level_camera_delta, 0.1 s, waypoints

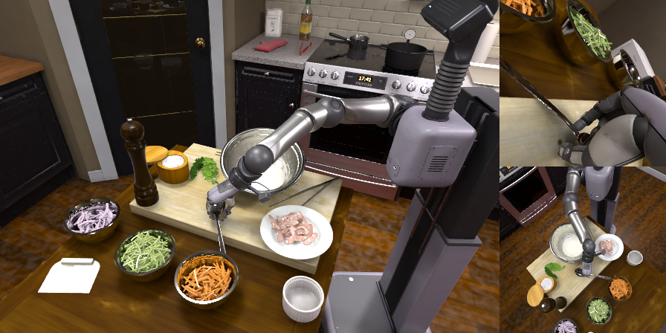R -76 647 659, -8 100 6, -96 -6 -27, 10, tips 13 23 104, 13 56 105, 5 36 62, -8 34 55. Camera 1613, 1 59 81, 100 -1 0

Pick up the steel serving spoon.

R506499508501504498499t500500500i499500500m500500500r500500500
